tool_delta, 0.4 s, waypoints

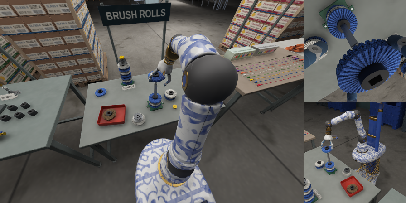R 46 418 547, -27 93 24, -69 -37 62, 104, tips 0 -55 148, 58 26 147, -57 25 147. Base. Head -17 50. Camera 724, 0 77 64, 100 0 0

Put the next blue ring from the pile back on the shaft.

R499454619496501498485t500500500i479496500m521496501 B500500500 E500500
